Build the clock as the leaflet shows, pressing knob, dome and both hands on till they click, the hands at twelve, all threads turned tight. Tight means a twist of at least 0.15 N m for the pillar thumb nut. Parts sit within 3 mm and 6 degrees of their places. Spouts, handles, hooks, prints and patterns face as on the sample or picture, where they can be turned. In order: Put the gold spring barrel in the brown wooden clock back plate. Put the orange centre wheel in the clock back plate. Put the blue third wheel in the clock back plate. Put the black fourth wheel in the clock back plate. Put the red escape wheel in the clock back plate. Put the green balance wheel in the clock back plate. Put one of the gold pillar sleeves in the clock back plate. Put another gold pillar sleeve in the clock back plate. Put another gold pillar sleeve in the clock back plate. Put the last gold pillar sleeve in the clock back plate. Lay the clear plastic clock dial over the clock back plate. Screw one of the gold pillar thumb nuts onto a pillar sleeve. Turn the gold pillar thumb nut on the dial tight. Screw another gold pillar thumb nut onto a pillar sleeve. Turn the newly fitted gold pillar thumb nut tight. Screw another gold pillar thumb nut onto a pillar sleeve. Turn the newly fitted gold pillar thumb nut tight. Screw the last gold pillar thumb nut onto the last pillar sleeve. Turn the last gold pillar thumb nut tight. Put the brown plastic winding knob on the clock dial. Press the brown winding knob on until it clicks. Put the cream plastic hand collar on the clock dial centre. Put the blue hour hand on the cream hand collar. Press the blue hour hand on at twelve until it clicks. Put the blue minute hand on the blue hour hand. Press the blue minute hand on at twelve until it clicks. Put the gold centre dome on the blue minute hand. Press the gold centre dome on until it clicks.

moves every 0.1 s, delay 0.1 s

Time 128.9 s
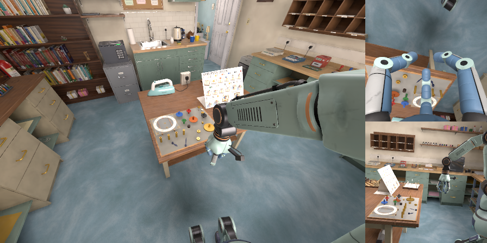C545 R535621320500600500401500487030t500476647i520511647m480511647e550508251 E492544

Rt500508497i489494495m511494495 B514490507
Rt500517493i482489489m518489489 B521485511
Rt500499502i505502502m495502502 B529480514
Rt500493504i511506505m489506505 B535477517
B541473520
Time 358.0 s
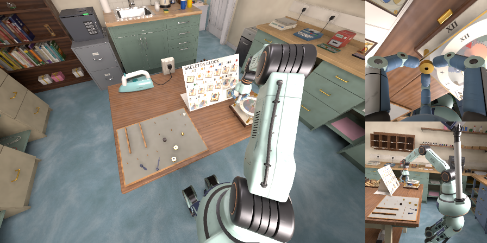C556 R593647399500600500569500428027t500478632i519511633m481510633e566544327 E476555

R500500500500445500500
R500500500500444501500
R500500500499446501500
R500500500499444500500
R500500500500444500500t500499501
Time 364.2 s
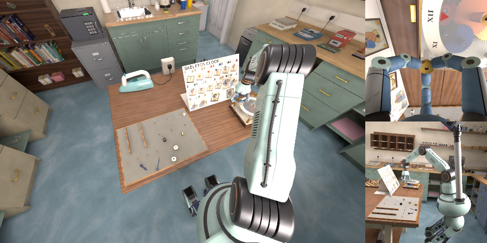C555 R593647399500600500485500401019t500483632i515509633m485509632e566544327 E476555

R500500500500497501500t500501500i498499499m502499499
R500500500500492501500t500499500i501500500m499501500
R500500500499479500500t500497500i502501500m497502500
R500500500499464500500t500496500i503502500m497502500
R500500501500453500500
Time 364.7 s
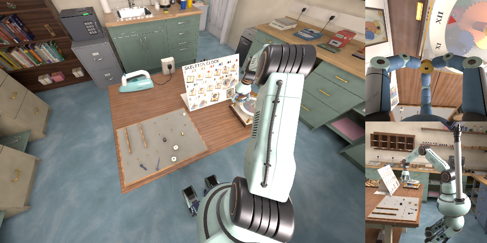C556 R593647399500600500509500400023t500481632i517510633m482510633e566544327 E476555

R500500500500448500500
R500500500500445500500
R500500500499445500500i501500499
R500500500499444500500t500499500
R500500500500444500500
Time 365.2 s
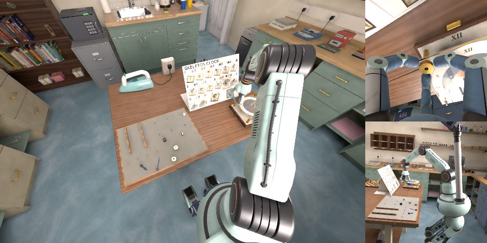C556 R593647399500600500588500453028t500478632i519511633m481511633e566544327 E476555

R501500500500445501500
R501500500499444501500
R500500500499444500500
R499500500500443500500
R500500500500445500500
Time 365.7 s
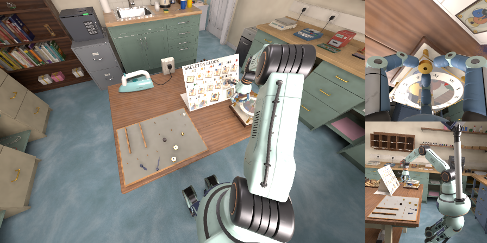C556 R593647399500600500585500553029t500478632i520511632m481511633e566544327 E476555

R500500500499444500500
R500500500499444500500
R500500500500444500500
R500500500500444500500
R500500500499445500500
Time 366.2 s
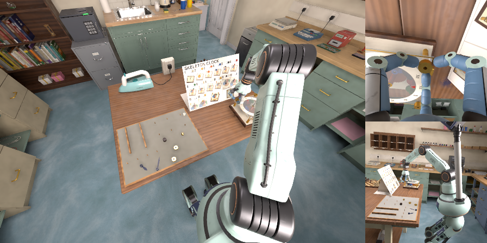C556 R593647399500600501496499600029t500478632i520511632m481511633e566544327 E476555

R500500500499444500500
R500500500499445500500
R500500500500444500500
R500500500500444500500
R500500500499444500500
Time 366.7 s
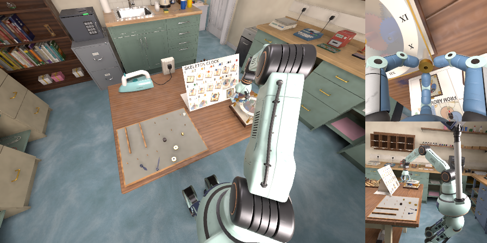C556 R593647399500600501411500545029t500478632i520511632m481511633e566544327 E476555

R500500500499445500500
R500500500499445500500
R500500500500444500500
R500500500500444500500
R500500500500449500500
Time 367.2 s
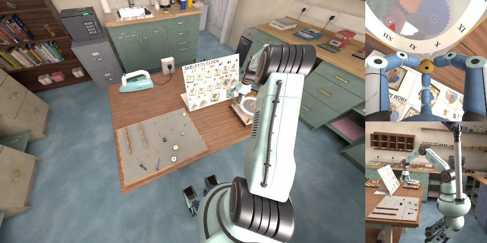C556 R593647399500600500416500446029t500478632i520511632m481511633e566544327 E476555

R500500500499467500500
R500500500500488500500
hold
hold
R500500500500502500500t500505500i496498500m505497500
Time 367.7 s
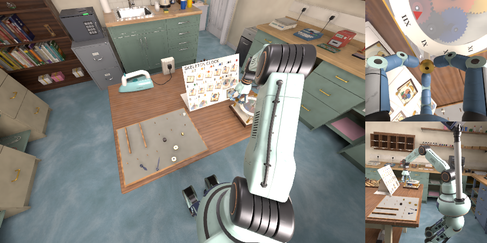C556 R593647399500600500444500417029t500478632i520511632m481511633e566544327 E476555

R500500500500504500500
R500500500500508500500i496498500
R500500500500515500500t500503500i501500500m500500499
R500500500500532500500t500499500i498499499m502499499
R500500500500549500500t500501498i495498497m505497496
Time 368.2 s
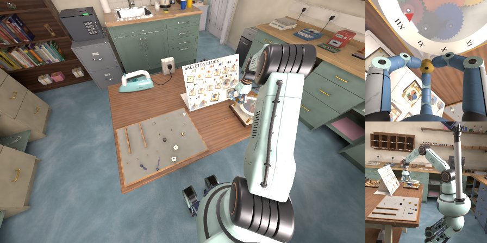C556 R593647399500600500423500436022t500482633i518510633m484510633e566544327 E476555

R500500500500557500500t500503497i492496495m508495495
R500500500501557500500t500505497
R500500500501558500500m506496497
R500500499500558500500
R500500500500558500500i493498497
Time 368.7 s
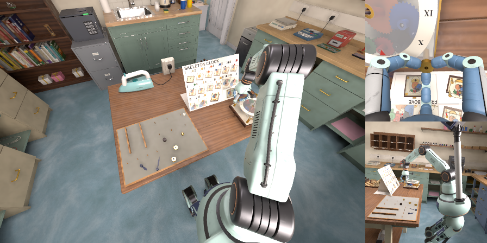C556 R593647399500600500404500528019t500482632i516509632m486508632e566544327 E476555

R499500500500559500500
R499500500501558500500
R499500500501558500500
R499500500500557500500
R499500500500557500500
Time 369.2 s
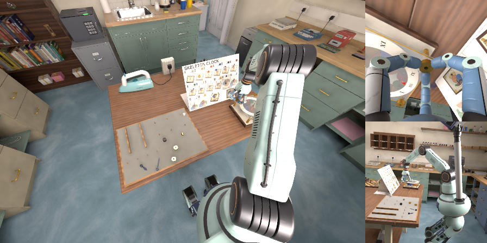C555 R593647399500600500482500598019t500482632i516509632m485508632e566544327 E476555

R499500501501558500500
R499500501501558500500i495497497
R499500501500559500500
R499500501500559500500
R499500501501558499500
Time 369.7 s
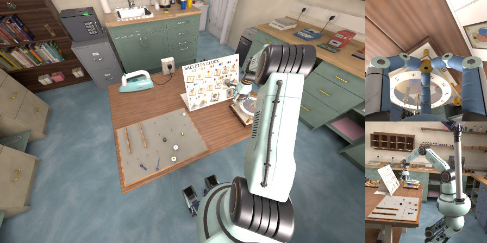C555 R593647399500600500579500562019t500482632i516509632m485508632e566544327 E476555

R499500502501558499500
R499500502501558500500
R500500502501559500500
R500500502500558500500
R500500502500558500500
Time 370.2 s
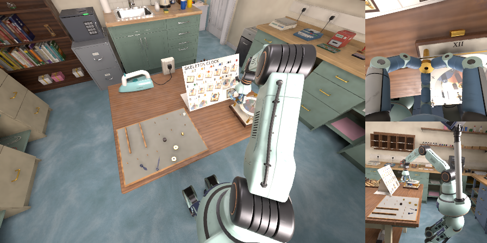C555 R593647399500600500591500458019t500482632i516509632m485508633e566544327 E476555

R500500502501559500500
R500500501501559499500
R501500501501557499500
R501500501500554500500
R501500501500534500500
